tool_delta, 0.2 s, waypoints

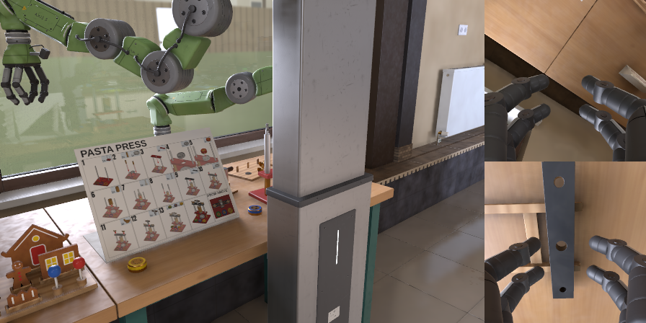R -288 437 1332, 0 100 -1, 62 -1 -78, 50, tips 18 -33 147, 18 33 147, -18 32 146, -18 -33 147. L -609 127 1097, 0 100 -1, -28 -1 -96, 34, tips 19 25 146, 18 -25 146, -18 -25 146, -18 25 147. Base. Camera 509, -1 28 96, 100 2 0

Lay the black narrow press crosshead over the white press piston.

R499497525501501501499t500500500i500500500m500501500r500501499 L500500500500500500499t500500500i500501500m500500500r500500500
